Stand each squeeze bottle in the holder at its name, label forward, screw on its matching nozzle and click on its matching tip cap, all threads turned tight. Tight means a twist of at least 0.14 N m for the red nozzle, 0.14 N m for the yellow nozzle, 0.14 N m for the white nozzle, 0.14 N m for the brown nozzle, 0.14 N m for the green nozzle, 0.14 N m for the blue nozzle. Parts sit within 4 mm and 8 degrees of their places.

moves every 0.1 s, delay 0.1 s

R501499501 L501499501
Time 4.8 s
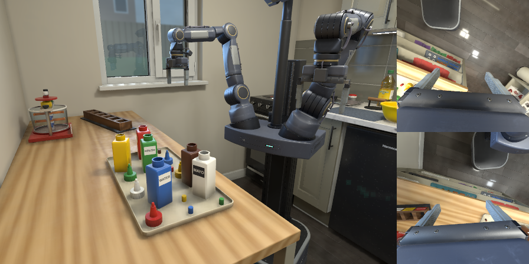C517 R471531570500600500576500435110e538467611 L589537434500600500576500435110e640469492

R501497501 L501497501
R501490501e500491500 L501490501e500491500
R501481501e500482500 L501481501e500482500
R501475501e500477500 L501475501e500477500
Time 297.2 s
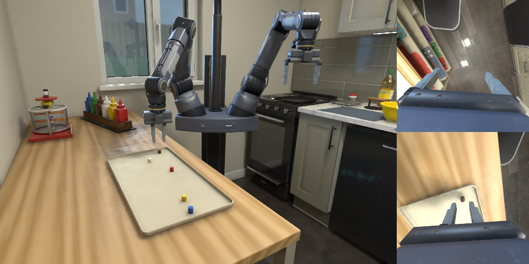C517 R456584496500600500596500527030e482468544 L601524502500600500600500499110e603456580

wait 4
R498499501
hold
hold
hold
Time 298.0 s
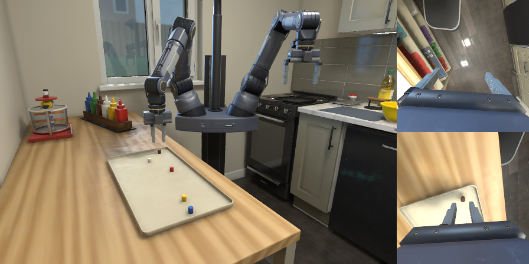C517 R456584496500600500596500527030e482468544 L601524502500600500600500499110e603456580

R500506501
R500513501
R500522501
R500525501
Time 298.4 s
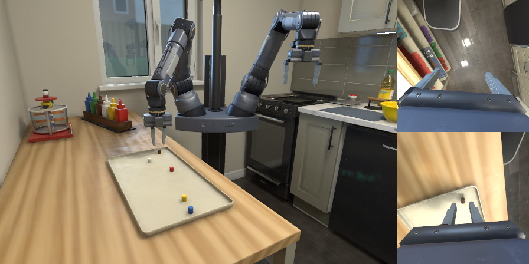C517 R456587496500600500596500527030e481470542 L601524502500600500600500499110e603456580

R500523501
R500514501
R499506501500500500500
hold
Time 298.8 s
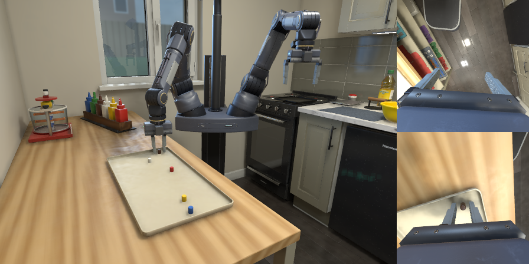C517 R456595495500600500596500527030e480474537 L600524502500600500600500499110e603456580

hold
hold
R500499501500500500470
hold
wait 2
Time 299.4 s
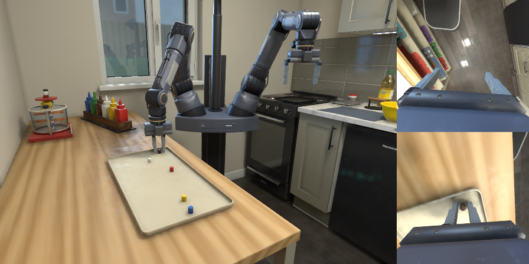C517 R456595496500600500596500527016e480475537 L601524502500600500600500499110e603456580

hold
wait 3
R498493501
R494486503
R480478507500502500500
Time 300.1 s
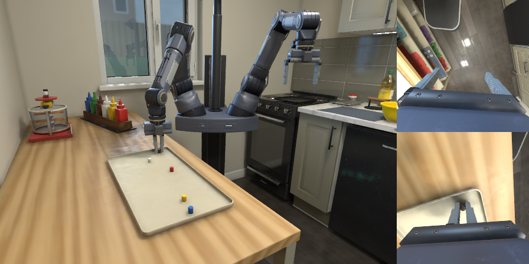C517 R455594496500600500596500527013e480474537 L601524502500600500600500499110e603456580

R465474511500504500500e485487513
R449476515500505500500e477489511
R439481518500506500500e470493509
R433484521500507500500e465496507
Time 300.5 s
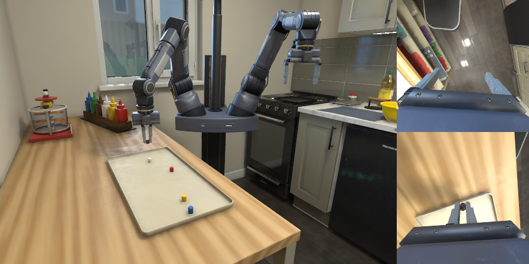C517 R440584500500600500598500522013e474469542 L601524502500600500600500499110e603456580

R433484522500507500500e466497507
R434483525500507500500e468498508
R437483528500507500500
R439483532500507501500
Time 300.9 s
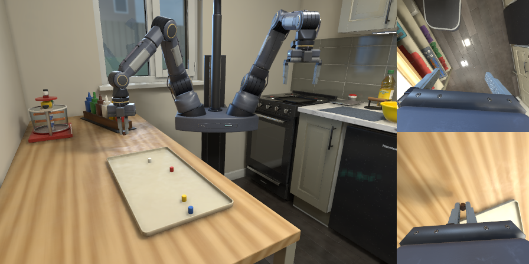C517 R413578510501600500599499512013e460467546 L600524502500600500600500499110e603456580

R441483535500507501500
R443482539500508501500
R445482542500508500500
R449482546500508500500e477502512
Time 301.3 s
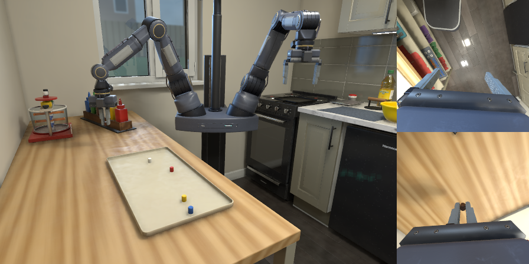C517 R389571525500600500600500501013e448467552 L600524502500600500600500499110e603456580

R452482549500508500500e478503511
R457482552500508500500
R460482555500508500500
R463481559500508501500
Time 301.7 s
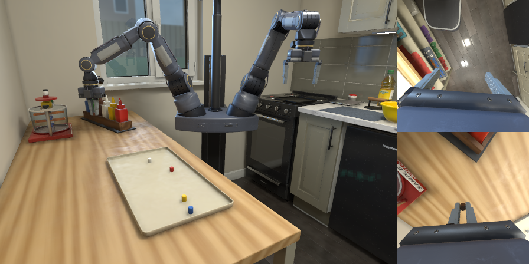C517 R370564546501600500599499490013e439468558 L600524502500600500600500499110e603456580

R468482560500507501500
R472482562500507500500e483504515
R475483564500508500500e482506513
R479483565500507500500
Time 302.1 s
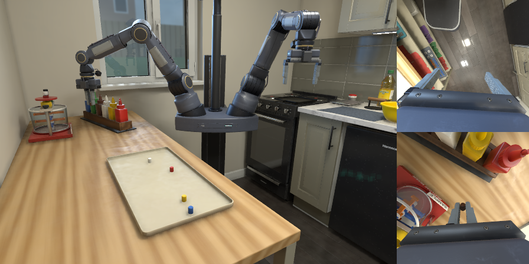C517 R357557571501600499598499479013e431468566 L600524502500600500600500499110e603456580

R482483568501507500500
R486483569501507500500
R490485567500507501500
R493486565500506501500
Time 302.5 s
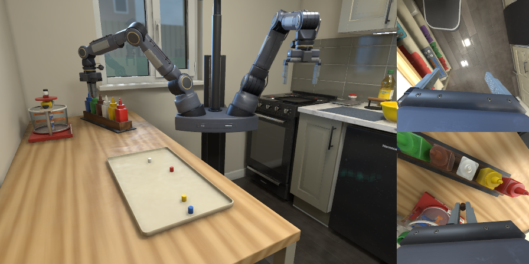C517 R351551595501600500596499471013e423471573 L600524502500600500600500499110e603456580

R494487562500506500500e480512517
R495491551500505500500e481514514
R496495541500504500500
R498500526
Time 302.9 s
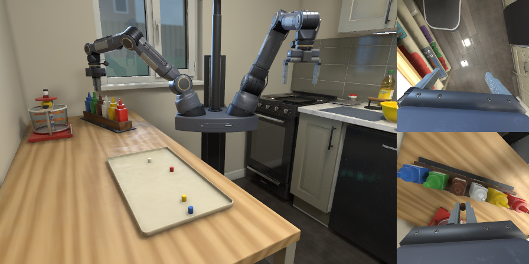C517 R349546620501600499593499463013e415475581 L600524502500600500600500499110e603456580

R499503515501501500500
R500504506
R500501502500501501500
hold
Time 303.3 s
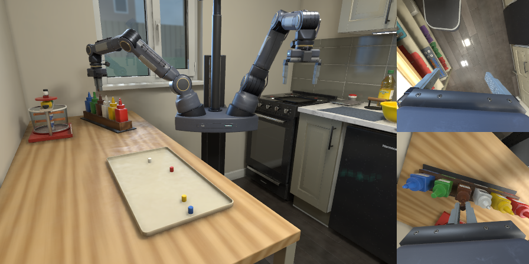C517 R348547627501600500592499461013e412478584 L600524502500600500600500499110e603456580

hold
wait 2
R502499500
hold
hold
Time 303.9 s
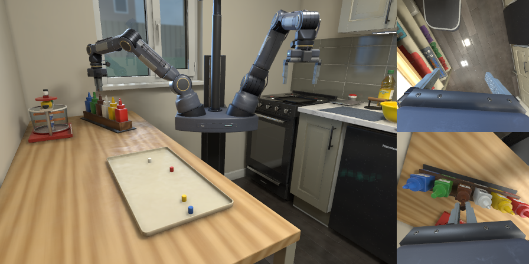C517 R348547627500600500592500460013e412478584 L600524502500600500600500499110e603456580

hold
R502503501
R502506501
R501509501
R500509501
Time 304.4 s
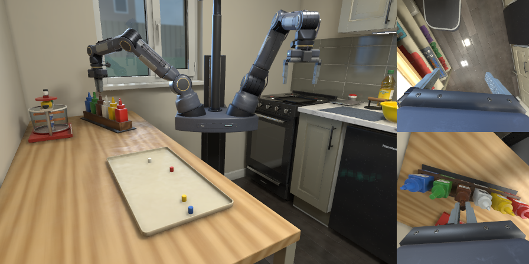C517 R349548627500600500592500460013e413478584 L600524502500600500600500499110e603456580

R501508501
R502506501
hold
R501501501
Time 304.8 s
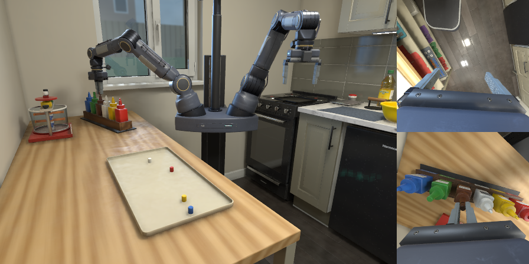C517 R349552627500600500592500460013e412478583 L600524502500600500600500499110e603456580

hold
hold
R500502501
R500505500
R501507500
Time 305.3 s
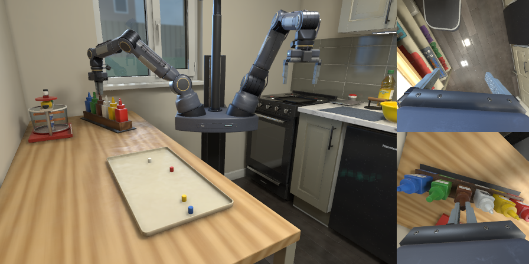C517 R348553627500600500592500460013e412479583 L600524502500600500600500499110e603456580

R501509501
R501512501
R501515500
R501516500
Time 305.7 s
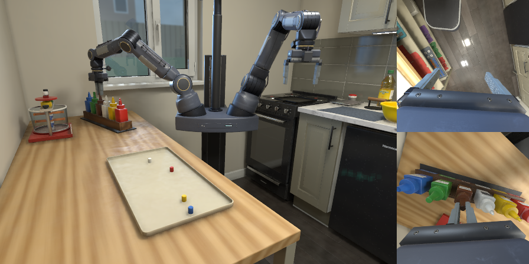C517 R349553627499600500592501460013e411479583 L601524502500600500600500499110e603456580

R501513500
R501505500
R501499500
hold
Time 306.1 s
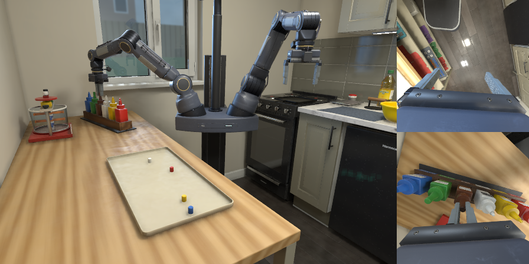C517 R349554627499600500592500460013e411479583 L600524502500600500600500499110e603456580

R501499500
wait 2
R501499501500500500510
R501499501500500500508
hold
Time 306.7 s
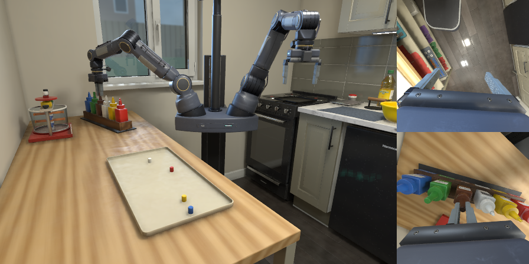C517 R349554627500600500592500460013e411479583 L600524502500600500600500499110e603456580

hold
R500498501
R501491501
R501485501
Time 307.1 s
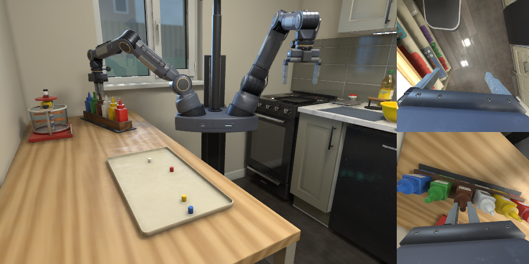C517 R348554627500600500592500460021e411479583 L600524502500600500600500499110e603456580

R501485501
R500489501
hold
hold
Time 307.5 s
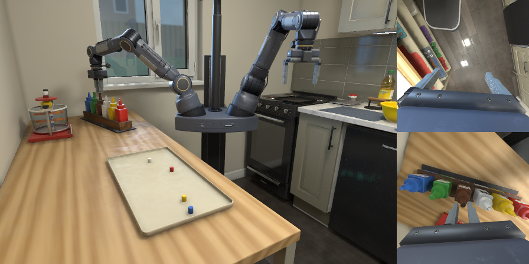C517 R348549627500600500592500460021e412478584 L600524502500600500600500499110e603456580

hold
R501499500500500500479
hold
hold
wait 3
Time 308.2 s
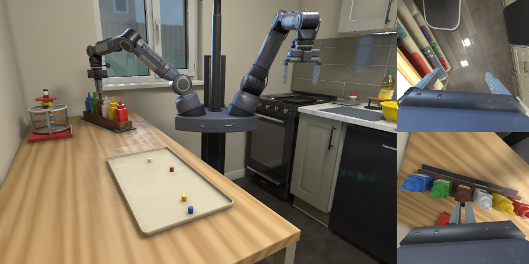C517 R348549627500600500592500460003e412478584 L600524502500600500600500499110e603456580

R501500501
R501502501
R501504501
R501505501
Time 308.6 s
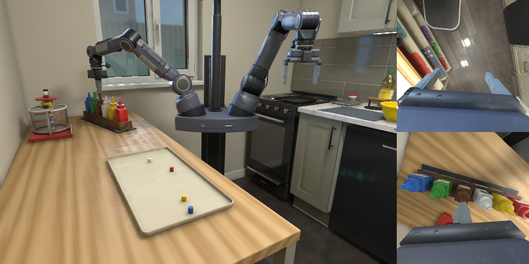C517 R348549627500600500592500460000e412478584 L600524502500600500600500499110e603456580

R501505501
R501507500
R501509500
R501512500
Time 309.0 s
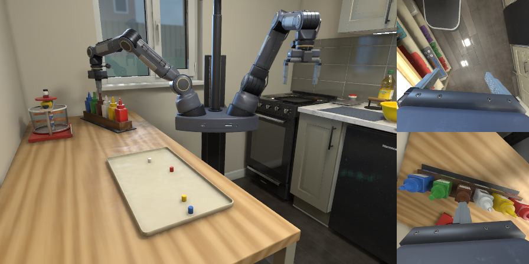C517 R348550627500600500592500460000e412478584 L600524502500600500600500499110e603456580

R501514500
R501516500e495507496
R501518500
R499501501500500500500
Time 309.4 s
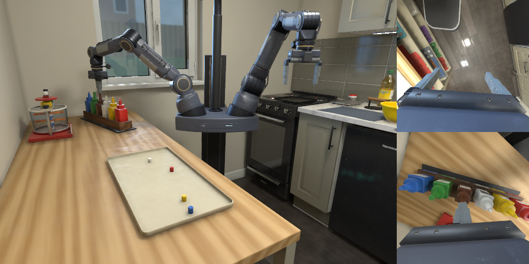C517 R348550627499600500592501460000e412478584 L601524502500600500600500499110e603456580

R500501500500500499500
hold
hold
hold
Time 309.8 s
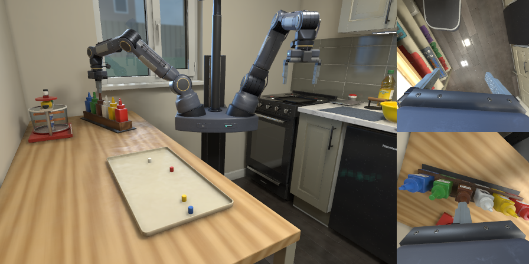C517 R348550627499600500592501460000e412478583 L600524502500600500600500499110e603456580

hold
R502497500500500499500
R502493500
hold
R501496501
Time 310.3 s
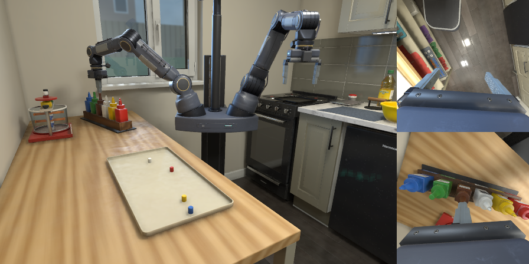C517 R348549627500600500592500460000e412478583 L600524502500600500600500499110e603456580

hold
hold
R502494497499500500530
R504490491
R509491476
